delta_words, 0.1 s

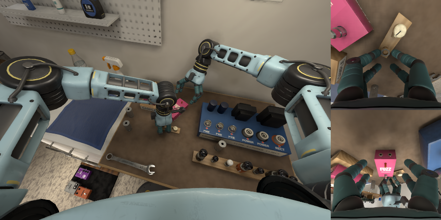R 103 469 405, -33 89 -32, 70 0 -71, 78, tips 19 -47 131, 19 47 131, -19 47 131, -19 -47 131. L -17 524 261, -8 100 -2, 25 0 -97, 20, tips 19 19 130, 19 -18 130, -19 -18 130, -19 18 130. Base. Camera 551, 0 83 56, 100 0 0

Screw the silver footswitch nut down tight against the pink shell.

R right 0 open 1t500500500i500500500m500500500 L right 0 close 7t500496501i500504501m500504501r500496501
